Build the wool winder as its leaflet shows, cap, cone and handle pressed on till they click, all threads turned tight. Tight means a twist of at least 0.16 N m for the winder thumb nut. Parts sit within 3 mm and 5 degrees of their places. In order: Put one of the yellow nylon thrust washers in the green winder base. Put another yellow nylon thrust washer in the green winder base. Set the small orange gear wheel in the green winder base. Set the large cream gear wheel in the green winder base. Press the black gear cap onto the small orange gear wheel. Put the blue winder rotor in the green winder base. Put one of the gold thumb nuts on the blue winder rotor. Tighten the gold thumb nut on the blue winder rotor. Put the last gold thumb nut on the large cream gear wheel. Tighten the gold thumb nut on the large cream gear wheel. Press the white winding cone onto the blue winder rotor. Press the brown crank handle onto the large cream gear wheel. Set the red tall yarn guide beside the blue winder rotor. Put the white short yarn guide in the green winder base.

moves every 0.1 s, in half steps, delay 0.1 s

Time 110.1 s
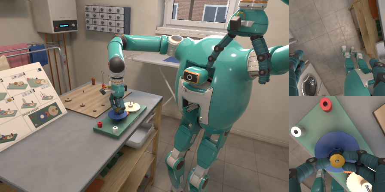C525 R474615452502600500452501588021t500480629i512518631m488517631e467544525 L563532371499600500434499575126t500575645i512426647m488426647e629509366

Rt500496500i500503500m500503500
Rt500495500i500504500m500504500
Ri500505500m500507500
Rt500498501
Ri500501500m500503500
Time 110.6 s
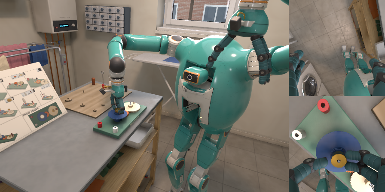C525 R474615451501600500456501590031t500475629i512523631m488522631e467543524 L563532370499600500434499575126t500575645i512426647m488426647e629509366

R500500500500494500500
R500500500498456500500m500499499
R502500502498414500500
R502500502498396502500
R500500502498392502500e500498500
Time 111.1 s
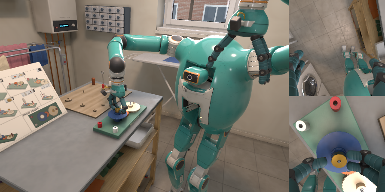C525 R474615451502600499429502571034t500474629i512525631m488525631e467543525 L563532370499600500434499575126t500575645i512426647m488426647e629509366

R500502502500392502500
R500500502500390502500
R500500502498392500500
R500500502498392500500e500496502
R500500502498392502500
